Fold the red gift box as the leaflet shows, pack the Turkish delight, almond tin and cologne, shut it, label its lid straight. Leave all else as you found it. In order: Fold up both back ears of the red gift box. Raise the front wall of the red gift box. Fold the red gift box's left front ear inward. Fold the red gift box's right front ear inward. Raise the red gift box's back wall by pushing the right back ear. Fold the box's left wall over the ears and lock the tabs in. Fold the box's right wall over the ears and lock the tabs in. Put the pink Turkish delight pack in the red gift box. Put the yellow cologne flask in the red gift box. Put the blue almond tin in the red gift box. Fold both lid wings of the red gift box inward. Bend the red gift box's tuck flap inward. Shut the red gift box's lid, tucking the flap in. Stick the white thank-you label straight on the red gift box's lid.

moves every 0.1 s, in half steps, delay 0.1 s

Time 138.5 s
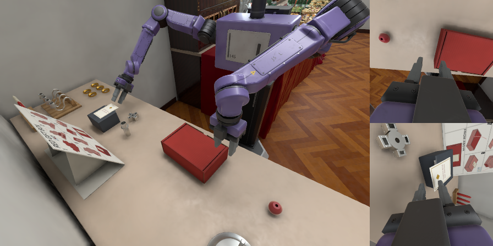C542 R390630454451564441459423450034e463544535 L523612342500600500429500570044e596529375

R498504484493498507500
R490504474486498510500
R480502475486500510500
R475494478493500507486
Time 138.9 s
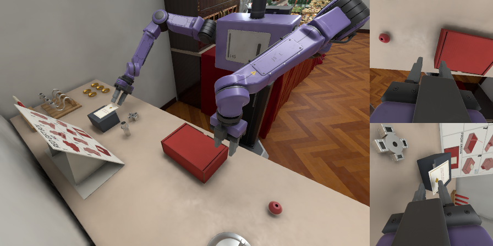C542 R389631450449559437463419454034e462553539 L524611342500600500429500570044e596529375

R482494483
R492494489
hold
hold
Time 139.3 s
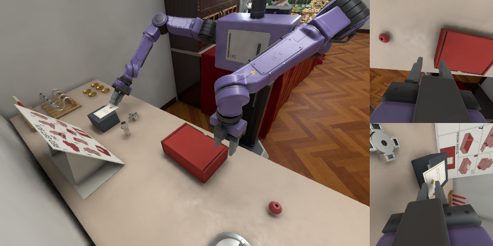C542 R387630449448558437464418455020e461553537 L524611342500600500429500570044e596529375

hold
hold
R499500496498500500479
hold
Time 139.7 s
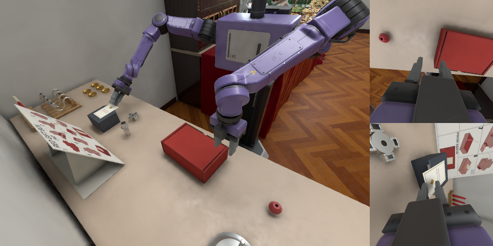C542 R387630449449558437464418455015e461553537 L524611342500600500429500570044e596529375

R497498495
hold
hold
hold
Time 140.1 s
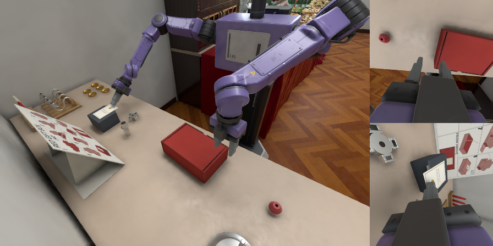C542 R386630447449557436464418455000e461554537 L523612342500600501429500570044e596529375

hold
hold
hold
R500500500
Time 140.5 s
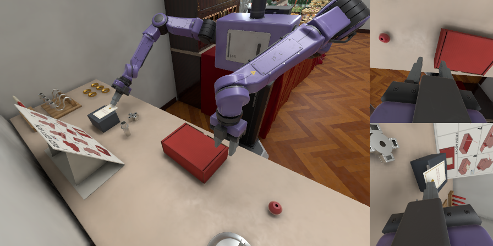C542 R386630448449557436464418455000e461554537 L523612342500600500429500570044e596529375

hold
hold
hold
hold
R504470503
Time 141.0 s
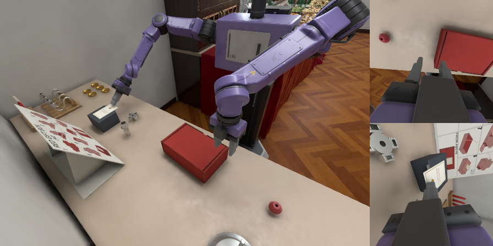C542 R386630448449557436464418455000e461554537 L523612342500600500429500570044e596529375

R505438505
R508400503
R514384502
R537392485500502502500
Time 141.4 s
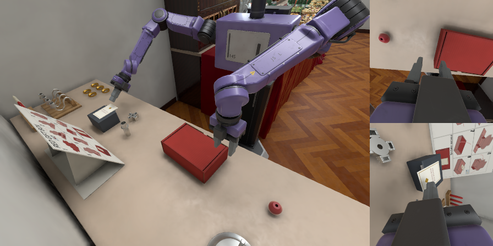C542 R388619448449557436464418456000e464540536 L523612342500600500429500570044e596529375

R564416465
R590450443497504504500e514514543
R604472431495502503500e499554544
R609484424495502505500e489572533
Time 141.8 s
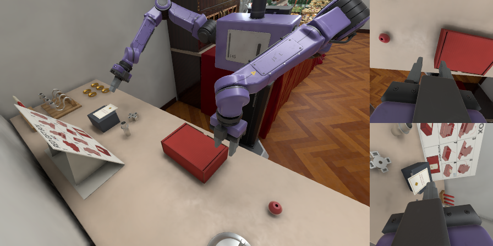C542 R399606442447556436465417457000e468538541 L524612342500600501429500570044e596529375

R609484422495502505500e484560512
R609486422495502505500e480534483
R611486424493502505500e480504460
R611488424493502503500e481476438
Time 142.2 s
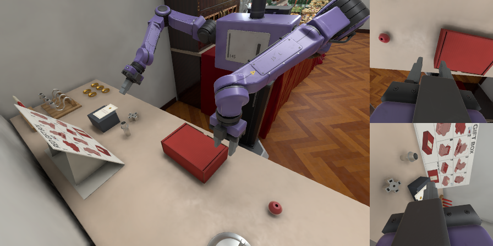C542 R418603429444553436467415460000e465545540 L523611342500600500429500570044e596529375

R611488424493502503500e482464420
R611490422495502503500e484458407
R613492422495502505500e488458395
R614498426495502505500
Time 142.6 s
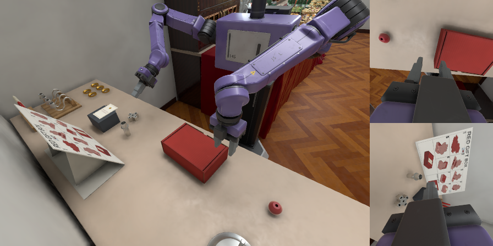C542 R437601416442549435468413463000e462538525 L523612342500600500429500570044e596529375

R618502429493502503500
R617506433493502503500
R617510435495502503500
R617512435495502503500
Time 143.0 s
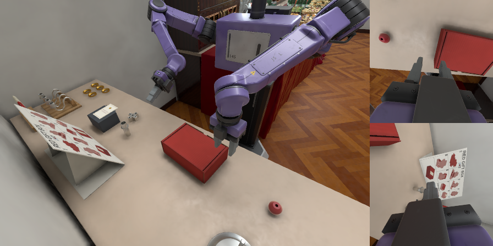C542 R457601404440545435470411466000e463533503 L523612342500600500429500570044e596529375

R617512435495502503500
R619512435495502505500e543506367
R619514437495502505500e550514370 L496500501
R619514435493502505500e559520376 L478500513
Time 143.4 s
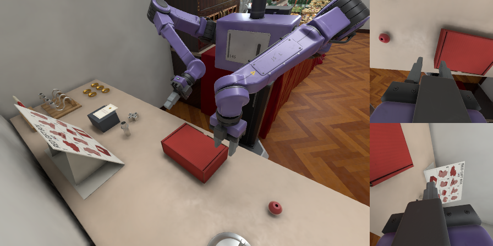C542 R477604393437542434472409469000e470533480 L523612342500600500429500570044e595529375

R613516436493502505500e568524383 L453502527
R598530440491502509500e569538391 L429504544
R575546449486502514500 L411504553
R542562462481500519500 L402504560
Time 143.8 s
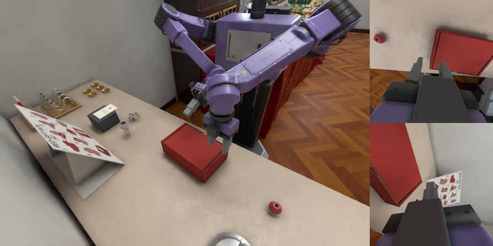C542 R496607382434536434475407474000e482539460 L515612347500600501429500570044e587532379

R516566476479500521500 L400508562498500502500
R502546488483498516500 L401512564
R499524496 L405516564
L420522561
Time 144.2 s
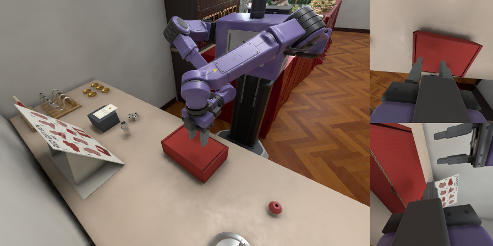C542 R499617377431522431485402484000e488547452 L498613357500600500429500570044e573540387

L437526553
L462520535
hold
L495504503
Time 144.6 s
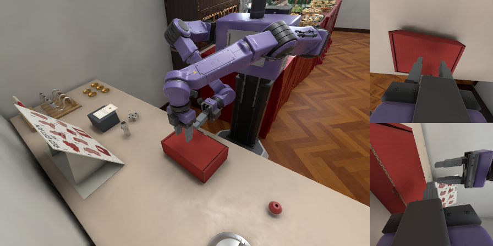C542 R499618377431521430486402485000e488548452 L488617366500600500429500570044e566546392

hold
hold
hold
R468496525507498493536 L521496485
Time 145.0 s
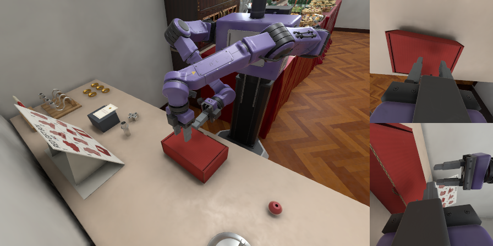C542 R499618377431521430486402484000e488548452 L488618366500600500429500570044e566546392

R435494553515498484500e439452566 L545490470e540464464
R402490582524496477500e415430608 L572486454
R390490599528494474500e410426638 L585484446
R385488606531494472500e416426663 L594482441
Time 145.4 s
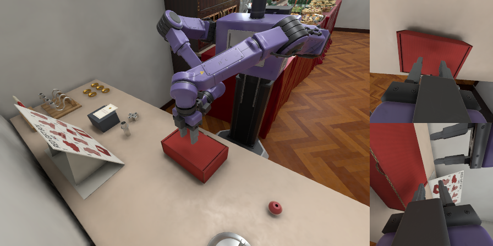C542 R485616389436536432476407473036e476537467 L498616359499600499428500570044e575539385

R382488608531494470500e432436680 L596482438
R384488608531494470500e451450689 L598484438502498498500
R384488608531494470500e471462688 L594484438
R385490606529496472500e489476676 L585486444
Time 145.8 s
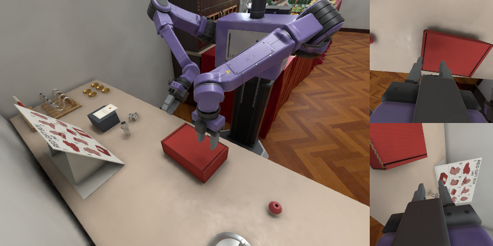C542 R464614407447559439462419455036e466528499 L514613348499600500428499570044e589531378

R381496603524496475500e505486654 L572488452500500498500
R376504598517498484500 L547492471
R370512596
R366518595
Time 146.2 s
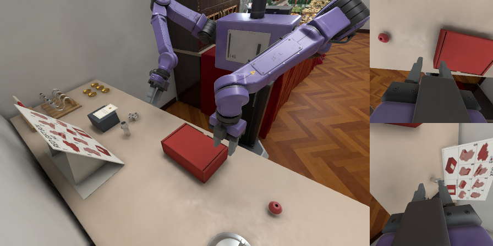C542 R444614424455570445455429446036e467527523 L524611342500600500428500570044e596529375

R364522595
R364522595 L500500500
R366520595
R366520593
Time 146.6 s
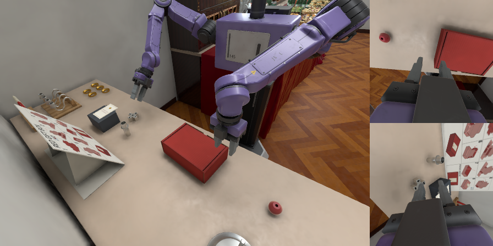C542 R420618440455571445455429446036e469529533 L524611342500600500428500570044e596529375

R367522591500500502500
R369534577495500505500
R380546557489500508500
R410558523482500513500
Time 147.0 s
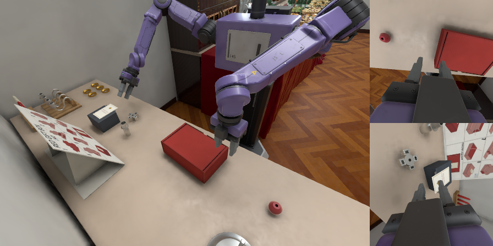C542 R398624454454568443457427447036e467532532 L524611342500600500428500570044e596529375

R442560493477500517500
R467544491481502515500
R482520499
hold
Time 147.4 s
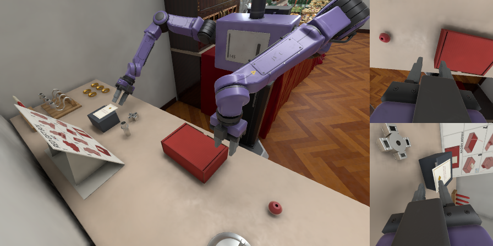C542 R390632453449558437463419455036e463554542 L524611342500600500428500570044e596529375

R500498498497502504500 L502500498
hold
hold
hold
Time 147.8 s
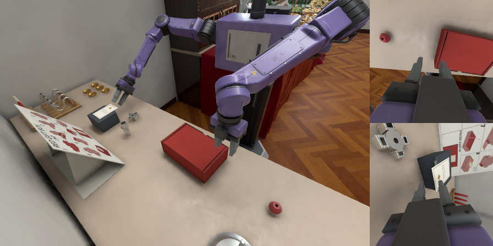C542 R390632453448557436463418456036e464557544 L524611342500600500428500570044e596529375

R500498500
hold
hold
R500500500
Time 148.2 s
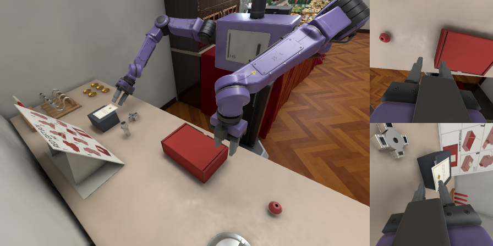C542 R390632453448557436463418456036e464557544 L524611342500600500428500570044e596529375

hold
R493500491502500500500
R486502476
R479502464
R475502462
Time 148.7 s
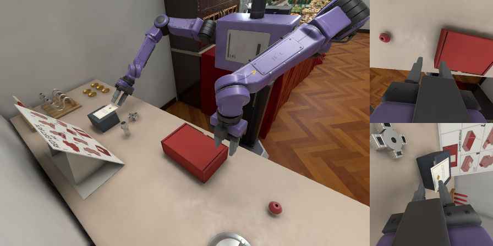C542 R388632451448557437464418456036e462556540 L524611342500600500428500570044e596529375

R480496471
R488488484
R497488495
R500490500
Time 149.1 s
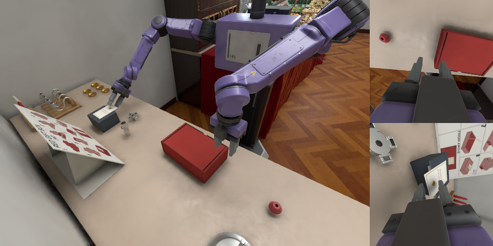C542 R385631446448557437463418456036e460555535 L524611342500600500428500570044e596529375

hold
hold
hold
R500500500500498500482
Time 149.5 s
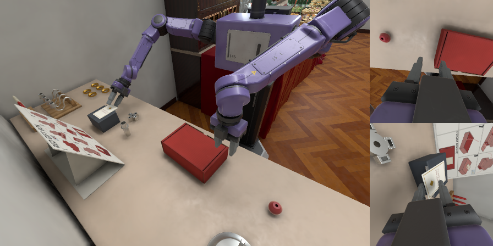C542 R385631446448557437463418456036e460555535 L524611342500600500428500570044e596529375

hold
hold
hold
R500500500500500500482
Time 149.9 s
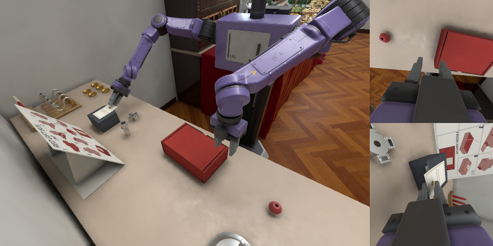C542 R385631446448557436464418455018e460554535 L524611342500600500428500570044e596529375

hold
hold
hold
hold
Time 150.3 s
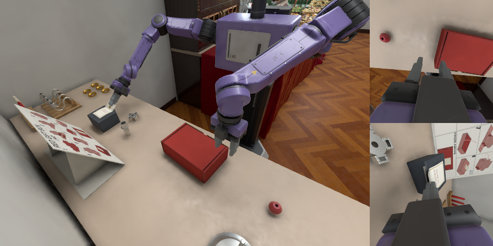C542 R385629446448556436465417456000e460555535 L524611342500600500428500570044e596529375

R505482505
R507450505
R509406505
R516382502
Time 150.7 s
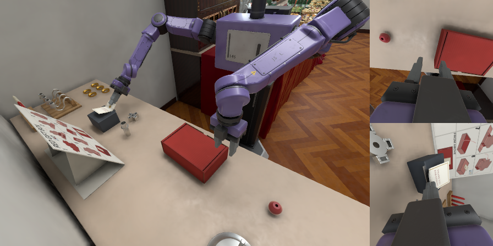C542 R385625446448557436464418456000e462547535 L524611342500600500428500570044e596529375

R540388488500502500500
R568414468500504502500e532440517
R591450447498504502500
R605472433495502503500
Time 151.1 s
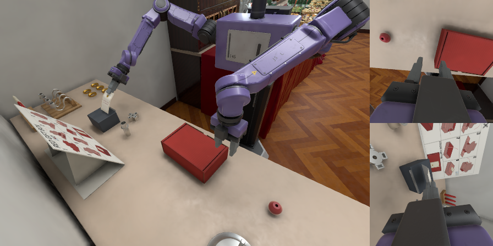C542 R393608443447557437464418456000e467535537 L524611342500600500428500570044e596529375

R610484428495502503500
R612484426495502503500
R614486426495502505500
R614486426495502505500
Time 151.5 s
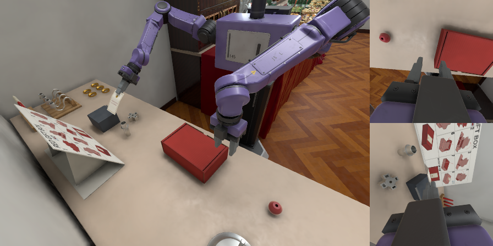C542 R412605431445554436465416459000e465542540 L524611342500600500428500570044e596529375

R614488428495502505500
R612488428495502503500
R614490426493502503500
R616492427493502503500
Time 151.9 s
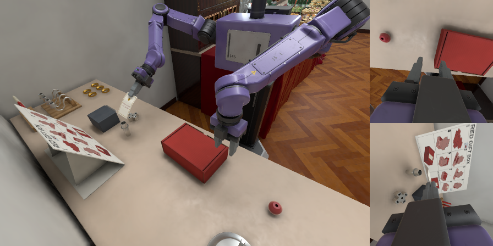C542 R432602419442551436467414462000e462539529 L524611342500600500428500570044e596529375

R618498429495502503500
R618504431495502503500
R617508433495502503500
R617512435495500503500
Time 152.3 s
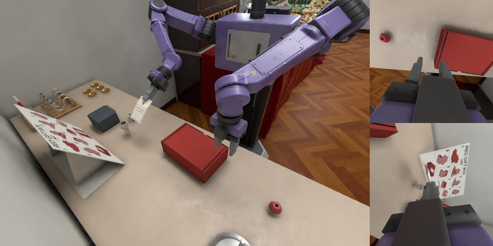C542 R452602407440548436468412465000e462533508 L524611342500600500428500570044e596529375

R617512435495500503500
R617514435495502505500
R619512435495502505500e543506367
R619514435495502503500 L498500502
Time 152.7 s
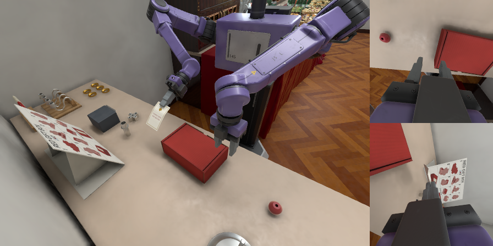C542 R472604396438544435470410468000e468531485 L524611342500600500428500570044e596529375

R619514435495502503500 L478500513
R615516437493502505500 L453502529
R598530442491502509500e571538391 L427504543
R575548449486500514500e565558403 L411506553
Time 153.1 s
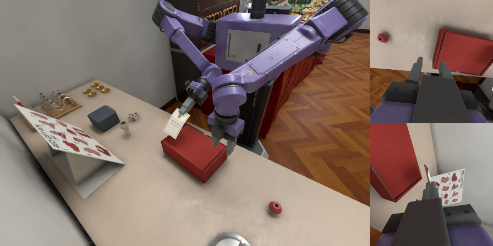C542 R492607384436540435472408471000e480535464 L519611345500600500428500570044e590531377

R542562462481500517500 L400506560
R516566474477500521500 L397508563
R502546488481498515500 L399512566
R499524496491498509500 L405518564
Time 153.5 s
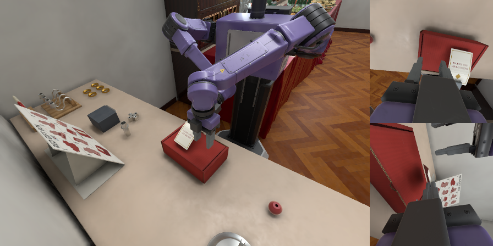C542 R499617378432526432482403481000e489546452 L502613354501600500428500569044e576538384

L418524560
L435526553
L460520534
hold
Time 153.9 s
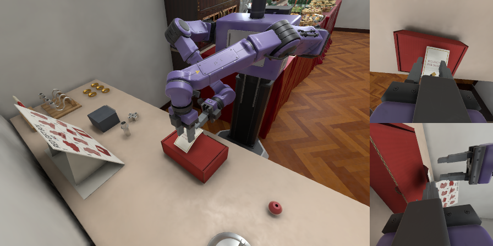C542 R499619378432523430484403484000e489547451 L489617365501600500428500570044e566547392

L495502503
hold
hold
hold
